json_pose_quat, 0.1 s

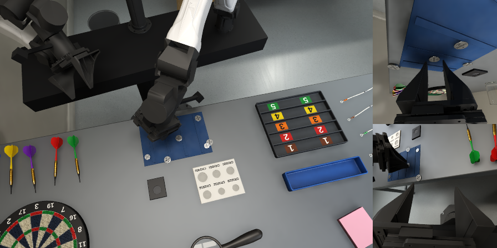R 256 -220 113, 70 28 -66, -16 -83 -53, 75. L 410 -45 20, 21 -50 -84, 91 41 -1, 28. Camera 665 -49 631, -39 13 -91, 32 95 0
{"right": {"position": [0.256, -0.220, 0.113], "rotation": [0.227, -0.892, 0.180, -0.347], "gripper": 0.075}, "left": {"position": [0.410, -0.045, 0.020], "rotation": [0.234, 0.519, 0.807, -0.158], "gripper": 0.028}}

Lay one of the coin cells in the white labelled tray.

{"left": {"position": [0.411, -0.045, 0.016], "rotation": [0.235, 0.521, 0.805, -0.158]}}
